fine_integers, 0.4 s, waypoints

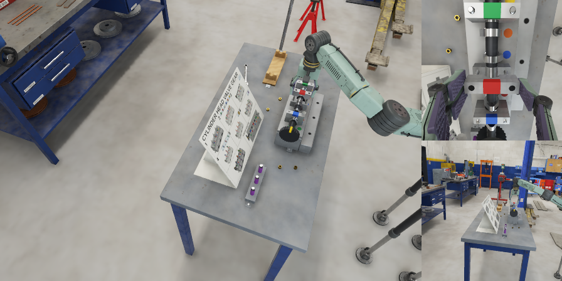R 769 137 194, 0 1 -100, -97 -26 0, 75. Base. Camera 499 1117 1107, 38 -47 -80, -80 -60 -3
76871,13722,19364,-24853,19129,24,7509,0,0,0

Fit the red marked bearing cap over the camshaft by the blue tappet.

76909,13708,16726,-24857,19138,10,6625,12,30,4
